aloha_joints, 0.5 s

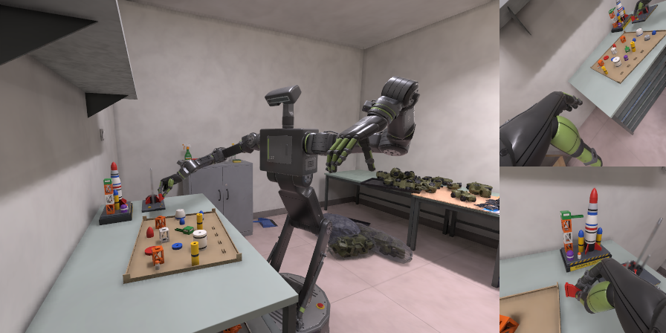R joints 15 71 -26 103 24 -52 111, 531 -466 118, 53 25 -81, 50 -86 7, 0, tips 15 41 123, 24 52 126, 6 53 125, -10 43 56, -22 42 51. L joints 104 79 -75 73 111 -90 -41, 442 498 365, 1 -1 -100, -76 65 -1, 96, tips 15 12 123, 21 -106 124, 4 -106 125, -13 -107 122, -28 -104 102. Torso joints 443. Base. Camera 1063 725 459, -71 -69 -15, -70 72 0
[1.812, 1.387, -1.314, 1.279, 1.935, -1.577, -0.712, 1.00, 0.015, 0.012, 0.123, 0.021, -0.106, 0.124, 0.004, -0.106, 0.125, -0.013, -0.107, 0.122, -0.028, -0.104, 0.102, 0.258, 1.244, -0.462, 1.803, 0.421, -0.899, 1.931, 0.00, 0.015, 0.041, 0.123, 0.024, 0.052, 0.126, 0.006, 0.053, 0.125, -0.010, 0.043, 0.056, -0.022, 0.042, 0.051, 0.443, 0.000, 0.000, 0.000]

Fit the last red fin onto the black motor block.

[1.811, 1.386, -1.314, 1.276, 1.935, -1.576, -0.714, 1.00, 0.015, 0.012, 0.123, 0.021, -0.106, 0.124, 0.004, -0.106, 0.125, -0.013, -0.107, 0.122, -0.028, -0.104, 0.102, 0.262, 1.240, -0.463, 1.802, 0.419, -0.903, 1.929, 0.00, 0.022, 0.082, 0.095, 0.016, 0.024, 0.109, 0.004, 0.030, 0.109, -0.011, 0.042, 0.056, -0.021, 0.041, 0.051, 0.443, -0.010, -0.015, -0.156]
